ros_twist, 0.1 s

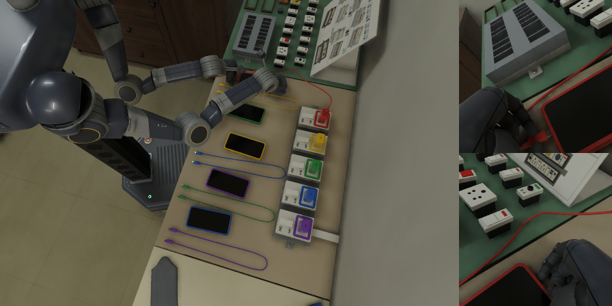R 629 86 3, -21 40 -89, 98 15 -16, 20, tips 16 23 105, 17 72 107, 6 43 74, -10 40 66, -22 39 59. L 483 152 -5, 17 -7 -98, -39 -92 0, 0, tips 18 -35 106, 19 -55 107, 7 -46 63, -11 -43 56, -23 -42 51. Base. Camera 395 -549 920, 2 36 -93, 99 -15 -4

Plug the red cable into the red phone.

right_twist: {linear: {x: 0.000, y: 0.000, z: 0.000}, angular: {x: 0.01, y: 0.00, z: -0.04}}
right_gripper: {position: 0.024}
right_thumb: {thumb_x: 0.000, thumb_y: 0.000, thumb_z: 0.000}
right_index: {index_x: 0.000, index_y: 0.000, index_z: 0.000}
right_middle: {middle_x: 0.000, middle_y: 0.000, middle_z: 0.000}
right_ring: {ring_x: 0.000, ring_y: 0.000, ring_z: 0.000}
right_little: {little_x: 0.000, little_y: 0.000, little_z: 0.000}
left_twist: {linear: {x: 0.001, y: -0.009, z: -0.001}, angular: {x: -0.07, y: -0.02, z: 0.37}}
left_gripper: {position: 0.000}
left_thumb: {thumb_x: 0.000, thumb_y: 0.000, thumb_z: 0.000}
left_index: {index_x: 0.000, index_y: 0.000, index_z: 0.000}
left_middle: {middle_x: 0.000, middle_y: 0.000, middle_z: 0.000}
left_ring: {ring_x: 0.000, ring_y: 0.000, ring_z: 0.000}
left_little: {little_x: 0.000, little_y: 0.000, little_z: 0.000}
cmd_vel: {linear: {x: 0.000, y: 0.000}, angular: {z: 0.00}}
